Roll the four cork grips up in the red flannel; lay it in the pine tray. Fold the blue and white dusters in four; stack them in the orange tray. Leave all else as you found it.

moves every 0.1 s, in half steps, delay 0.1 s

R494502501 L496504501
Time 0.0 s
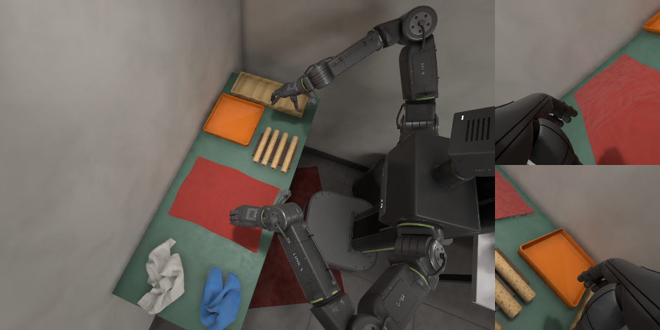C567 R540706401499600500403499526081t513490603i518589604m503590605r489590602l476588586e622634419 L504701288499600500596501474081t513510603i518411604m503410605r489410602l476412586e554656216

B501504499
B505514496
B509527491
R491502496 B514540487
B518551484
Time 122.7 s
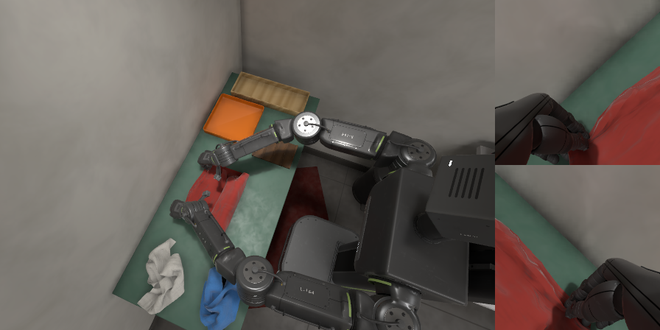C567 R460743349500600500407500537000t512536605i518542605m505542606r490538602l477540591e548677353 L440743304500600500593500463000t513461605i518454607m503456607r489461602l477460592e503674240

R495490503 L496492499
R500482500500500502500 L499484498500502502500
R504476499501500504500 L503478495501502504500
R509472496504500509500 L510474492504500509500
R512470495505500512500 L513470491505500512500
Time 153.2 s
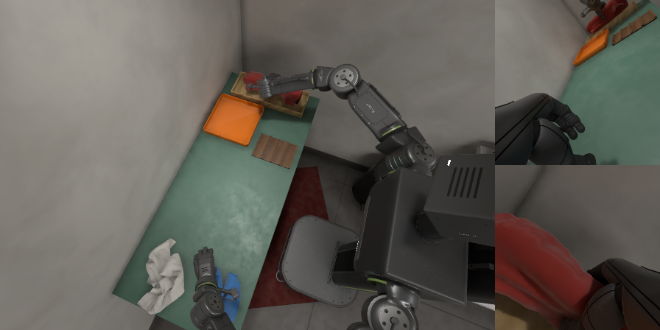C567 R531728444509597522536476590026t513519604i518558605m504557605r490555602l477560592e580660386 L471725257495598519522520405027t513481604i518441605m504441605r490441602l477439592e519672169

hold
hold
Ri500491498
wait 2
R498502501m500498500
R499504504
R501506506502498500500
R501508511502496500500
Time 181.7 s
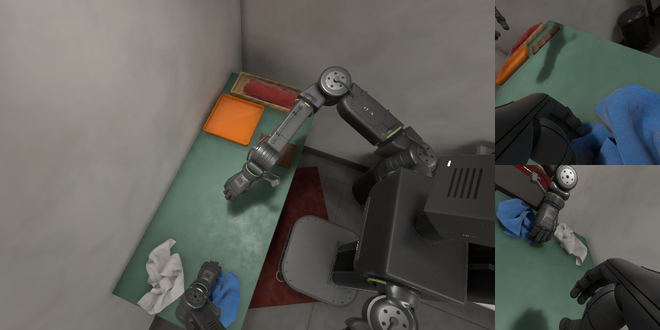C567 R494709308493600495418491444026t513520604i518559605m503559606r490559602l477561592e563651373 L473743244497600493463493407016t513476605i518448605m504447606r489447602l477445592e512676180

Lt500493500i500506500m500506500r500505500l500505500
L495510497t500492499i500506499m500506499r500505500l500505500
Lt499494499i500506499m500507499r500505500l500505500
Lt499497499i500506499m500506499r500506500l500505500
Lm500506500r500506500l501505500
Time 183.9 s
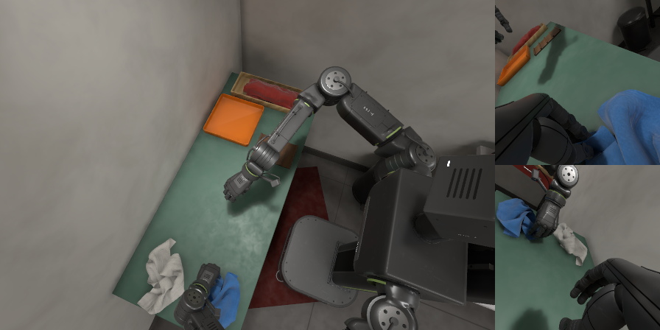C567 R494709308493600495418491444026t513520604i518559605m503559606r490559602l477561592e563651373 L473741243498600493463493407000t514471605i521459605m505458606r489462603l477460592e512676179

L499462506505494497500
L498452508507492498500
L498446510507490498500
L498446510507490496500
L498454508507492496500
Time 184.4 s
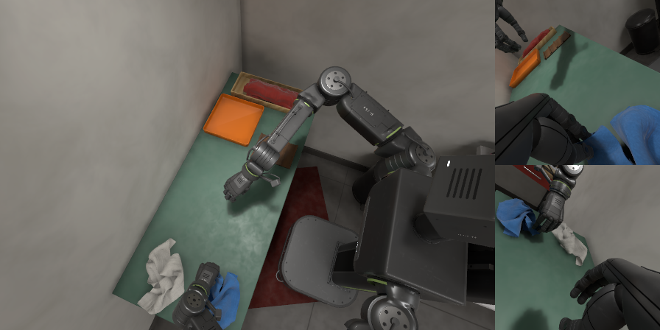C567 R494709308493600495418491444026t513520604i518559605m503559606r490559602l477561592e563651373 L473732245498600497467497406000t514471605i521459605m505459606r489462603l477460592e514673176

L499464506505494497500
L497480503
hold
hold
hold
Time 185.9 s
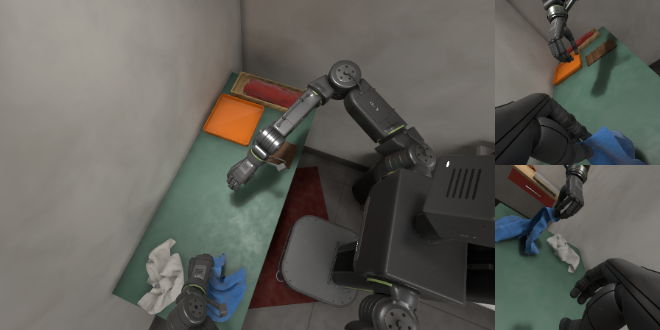C567 R497703317483598487424478438026t513520604i518559605m503559606r490559602l477561592e573653381 L473702252500600507495507400000t514471605i521459605m505458606r489462603l477460592e517664172

R504488532492492508500e560506533 L493426535510474500500
R503488530492492508500 L495430538512472501500
R502488527492492508500 L496430542512472501500
R502488527492494508500 L496432542514472501500e499466504
R501490529492494508500 L495430544514472503500m499508496e496462509
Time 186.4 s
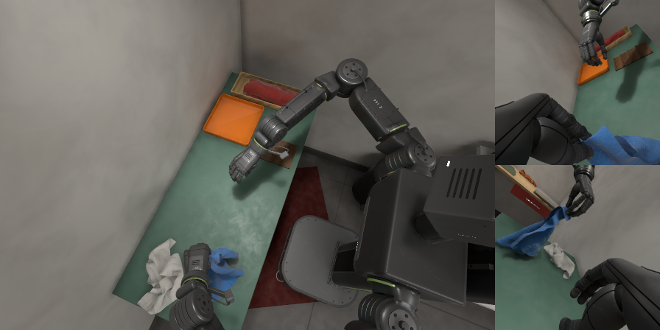C567 R498700323478595480430470436026t513520604i518559605m503559606r490559602l477561592e580656386 L473686260497599514514515402000t513471605i521459605m505458606r489462603l477460592e517660171

R501490529492492508500 L495430544514472503500e495460511
R501490529492492508500 L495432544512472501500
R502490527492492508500 L495432544512474501500
R502488527492494508500 L498430543514474503500
R502490527491494510500 L499428539513474505500m502508496
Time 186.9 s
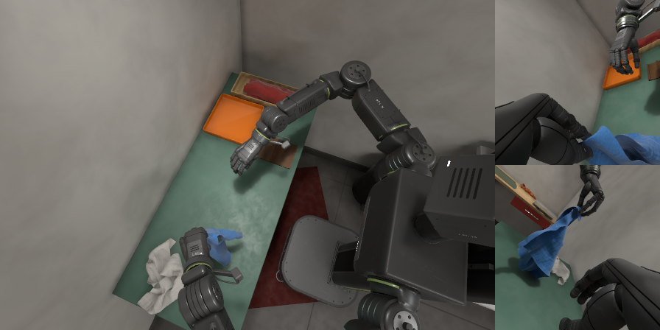C567 R499697329473593473435462434026t513520604i518559605m503559606r490559602l477561592e585661389 L472671269492597522533523408000t513471605i521459605m502459606r489462603l477460592e515654174

R503488528489494510500 L500426535513474505500
R504488526489494510500 L501426531513476505500
R504488526490494508500 L501424529515478508500m501509496e497450522
R502490525490494508500 L502424527515478508500
R502490527490494508500 L502424527515478508500
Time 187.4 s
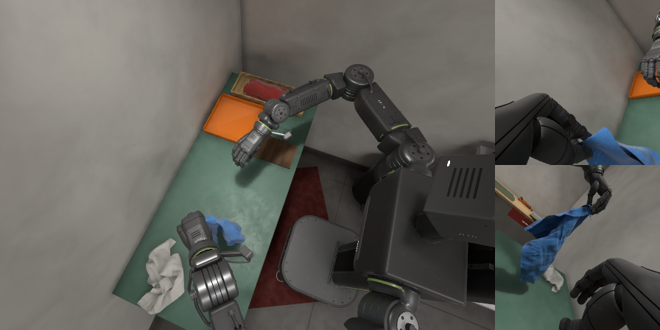C567 R500694334469588465441453434026t513520604i518559605m503559606r490559602l477561592e590666391 L473655277483594529547533418000t513471605i521459605m503459606r489462603l477460592e514648177

R502490525489494510500 L502426527513478507500t503473489
R503490523492494508500 L502436525511480507500
R502492519494496507500 L500450518509484504500
L499472512i495512495
R498500501498498501500 L497488503504496501500
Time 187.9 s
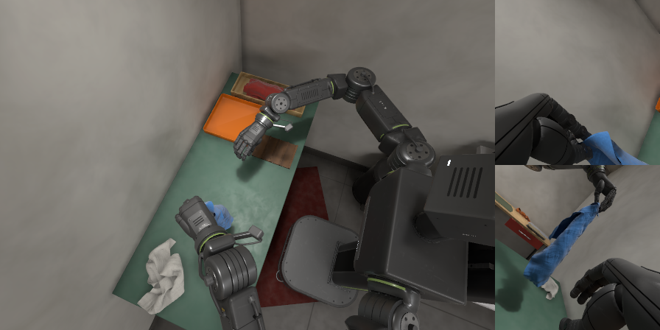C567 R501691339465584459446446435026t513520604i518559605m503559606r490559602l477561592e594670392 L474641282474591533556542428000t512471605i521459605m502459606r489462603l477460592e513642181

hold
hold
hold
hold
hold
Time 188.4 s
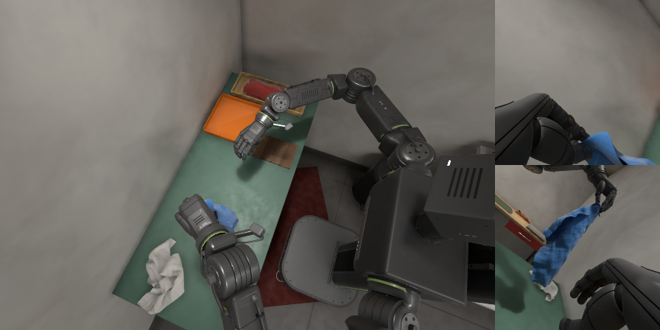C567 R502691339465584458447445435026t513520604i518559605m503559606r490559602l477561592e594671392 L474640282474590534556543429000t512472605i519459605m502459606r489462603l477460592e513641181

hold
hold
hold
hold
hold
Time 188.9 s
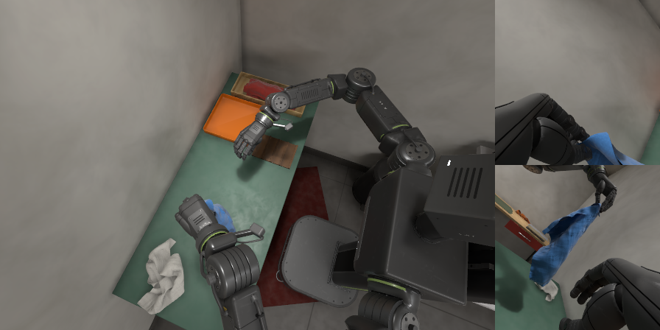C567 R502691339465584458447445435026t513520604i518559605m503559606r490559602l477561592e594671392 L474640282474590534556543429000t512472605i519459605m502459606r489462603l477460592e513641181

hold
hold
hold
hold
hold
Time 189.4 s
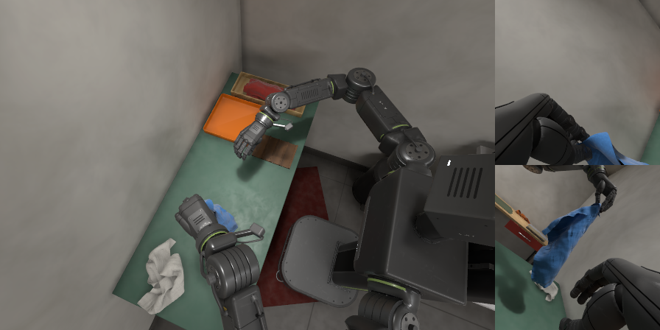C567 R502691339465584458447445435026t513520604i518559605m503559606r490559602l477561592e594671392 L474640282474590534556543429000t512472605i519459605m502459606r489462603l477460592e513641181

hold
hold
hold
hold
hold
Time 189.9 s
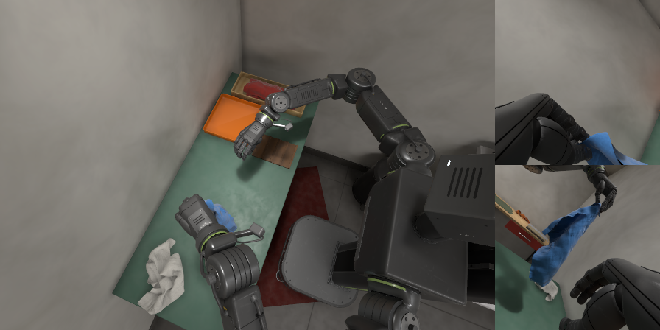C567 R502691339465584458447445435026t513520604i518559605m503559606r490559602l477561592e594671392 L474640282474590534556543429000t512472605i519459605m502459606r489462603l477460592e513641181

hold
hold
hold
hold
hold
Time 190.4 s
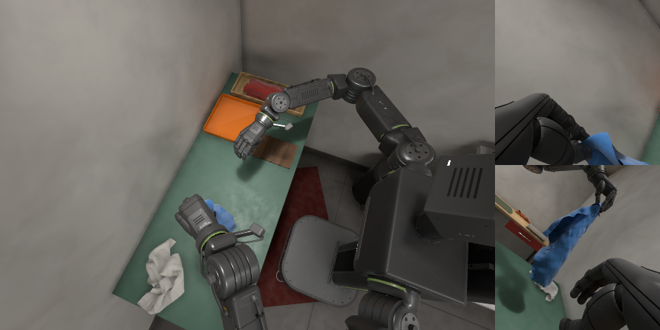C567 R502691339465584458447445435026t513520604i518559605m503559606r490559602l477561592e594671392 L474640282474590534556543429000t512472605i519459605m502459606r489462603l477460592e513641181

hold
hold
hold
hold
hold
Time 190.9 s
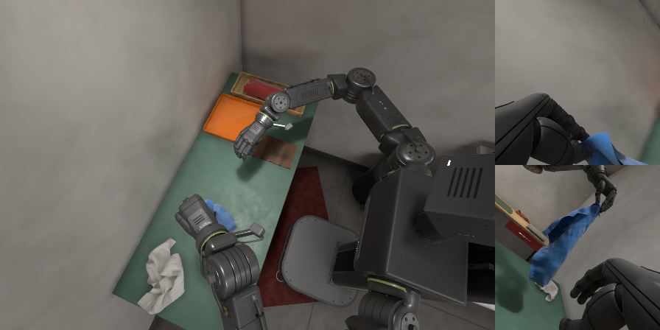C567 R502691339465584458447445435026t513520604i518559605m503559606r490559602l477561592e594671392 L474640282474590534556543429000t512472605i519459605m502459606r489462603l477460592e513641181

hold
hold
hold
hold
hold
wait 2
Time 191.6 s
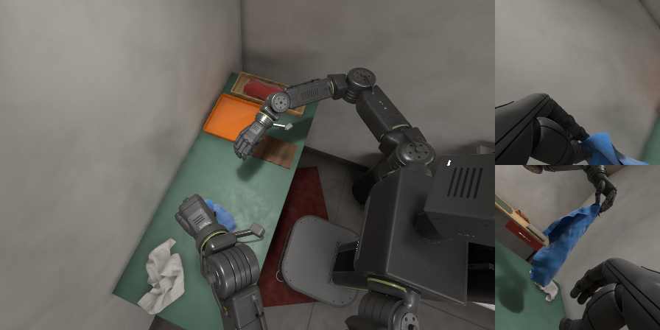C567 R502691339465584458447445435026t513520604i518559605m503559606r490559602l477561592e594671392 L474640282474590534556543429000t512472605i519459605m502459606r489462603l477460592e513641181

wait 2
R495502495495502495500t500494500i500505500m500505499r500505500l500506500
R495498486492506490500
R495496478486508482500i500504500m500504500
R495492470481512477500
R496492466478512474500
R495490464476514473500e517480506
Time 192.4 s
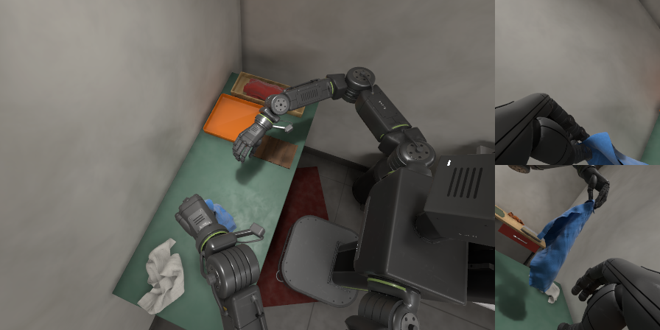C567 R502690335471583453438446442037t513514604i518564605m503565605r490564602l477566592e593670392 L474640282474590534556543429000t512472605i519459605m502459606r489462603l477460592e513641181

R495490464476514473500e515478506
R495490464474514471500e517480506
R495490462474514471500e517480506
R495492462474514471500e515478506
R496492464476512473500e517480506
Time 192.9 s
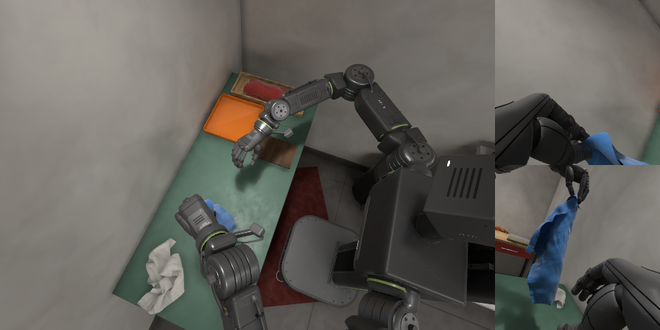C567 R502687328482579441423451458037t513514604i518564605m503565605r490564602l477566592e591666391 L474640282474590534556543429000t512472605i519459605m502459606r489462603l477460592e513641182

R496492464476512473500
R496490464476512473500
R495490464476514471500
R495494464474514473500
R496496464473516477500
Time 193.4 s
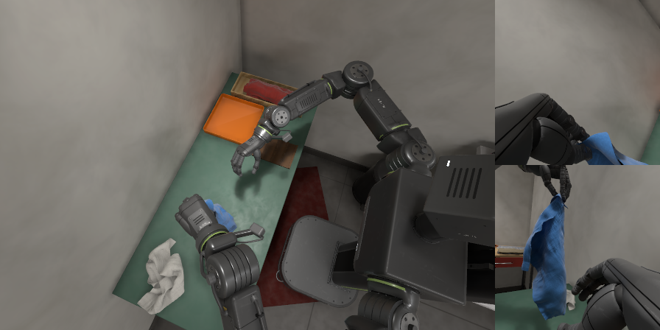C567 R502685320491570429412462474037t513514604i518564605m503565605r490564602l477566592e588662390 L474640283474590534556543429000t512472605i519459605m502459606r489462603l477460592e513641182

R498498465469516482500
R498500467466518486500
R498502467464518487500
R498504467464520487500
R498504467464520487500
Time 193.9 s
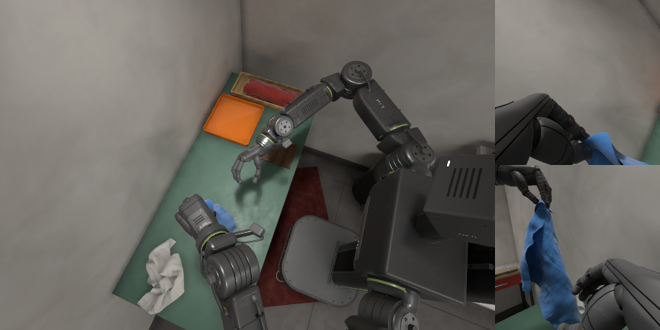C567 R502683313489554416405469493037t513514604i518564605m503565605r490564602l477566592e587662390 L474640282474590534556543429000t512472605i519459605m502459606r489462603l477460592e513641182

R498504465464520489500
R498502465464518489500
R498504465466518489500
R498502465466518487500
R498504465464520487500
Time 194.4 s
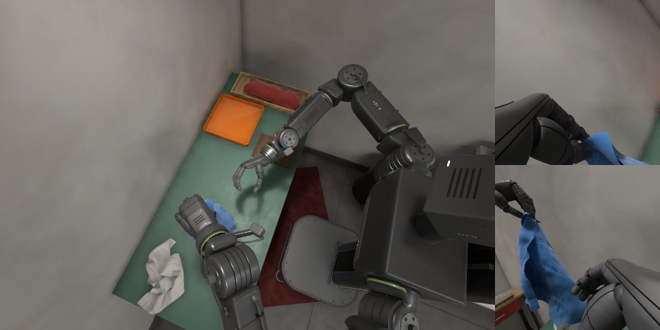C567 R502683306481532407403478512037t513514604i518564605m503565605r490564602l477566592e585664389 L474640282474590534556543429000t512472605i519459605m502459606r489462603l477460592e513641182

R498502465464520487500
R498504465464520487500e506516501
R498504465466518487500e502520499
R498504465466518489500e502520500
R499504469469516490500
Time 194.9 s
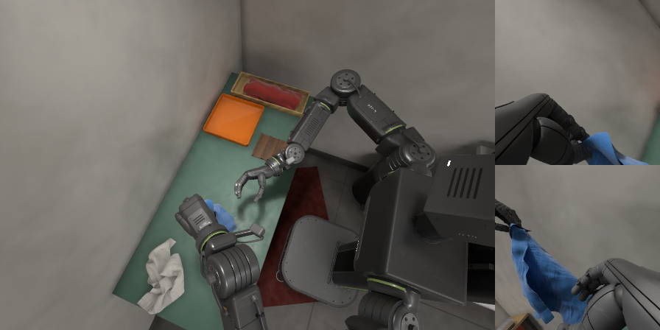C567 R502682299470511405405492529037t513514604i518564605m503565605r490564602l477567592e581668387 L474640282474590534556543429000t512472605i519459605m502459606r489462603l477460592e513641182

R498504475475514492500
hold
hold
hold
hold
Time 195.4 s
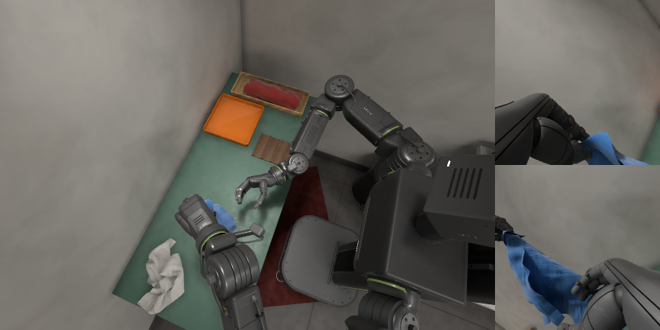C567 R503682295463500407407500537037t513514604i518564605m503565605r490564602l477566592e577672385 L474640282474590534556543429000t512472605i519459605m502459606r489462603l477460592e513641182

R492502492
R488502483
R482504473
R478504466500500500500
R475506461
R473504458
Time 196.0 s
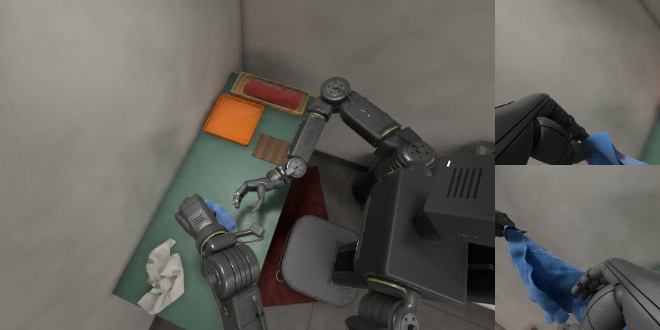C567 R500682291463500407407500537037t513514604i518564605m503565605r490564602l477567592e574672382 L474640282474590534556543429000t512472605i519459605m502459606r489462603l477460592e513641182

R473504458
R475504459
R477504459
R481504460
R483504467
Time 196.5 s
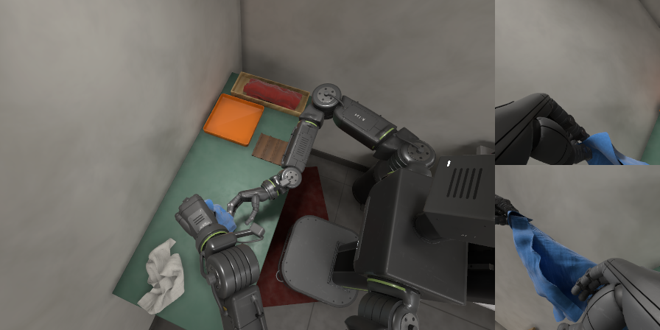C567 R496682282463500407407500537037t513514604i518564605m503565605r490564602l477567592e566672376 L474640282474590534556543429000t512472605i519459605m502459606r489462603l477460592e513641182

R486504474
R490504483
hold
hold
hold
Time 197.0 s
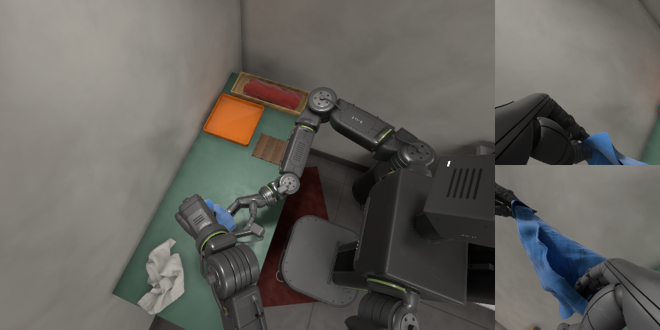C567 R495682278463500407407500537037t513514604i518564605m503565605r490564602l477567592e562672373 L474640282474590534556543429000t512472605i519459605m502459606r489462603l477460592e513641182

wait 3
Rm500499500r500499500l500501500
Rt500505501i500495500m500495500r500494500l500497500
R494504499m500495500
Ri500495500m500495500r500494500
Rt500505500i500495500m500495500r500494500l500497500
Rt500505500i500495500m500495500r500494500l500496500
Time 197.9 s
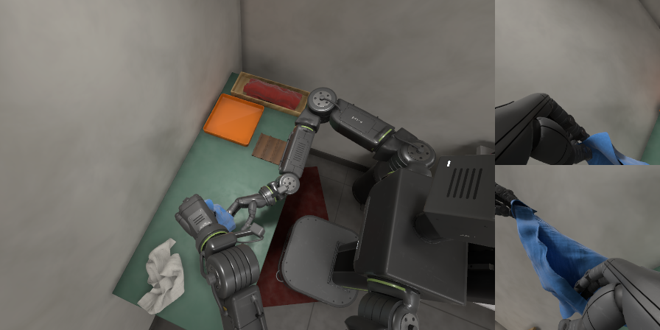C567 R494682278463500407407500537027t513519605i518558605m503559605r490557603l477564592e561672372 L474640282474590534556543429000t512472605i519459605m502459606r489462603l477460592e513641182

Rt500506500i500495500m500494500r500494500
Rt500505500i500495500m500494500r500494500l500496500
Rt500505500i500495500m500494500r500494500l500495500
Rt500506500i500495500m500494500r500494499l500495500
Rt499506500i500495500m500494500r500494499l500494500
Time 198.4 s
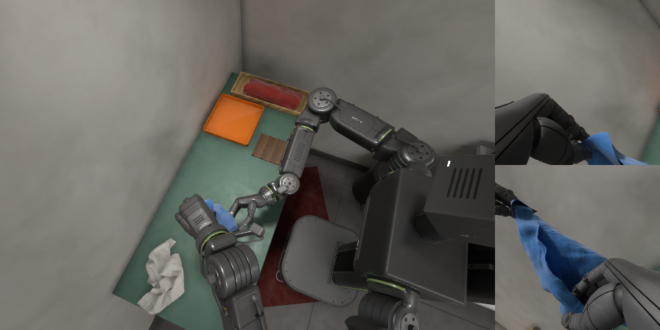C567 R494682278463500407407500537010t513527605i518550605m503550606r490548603l477557592e561672372 L474640282474590534556543429000t512472605i519459605m502459606r489462603l477460592e513641182

Rt499506500i500495500m500494500r500494500l500494500
Rt500506500i500495500m500494500r500495500l500494500
Rt500506500i500494500m500494500r500495500l500494500
Rt500508499i500494499m500494499l500494500
Ri500493498l500494500
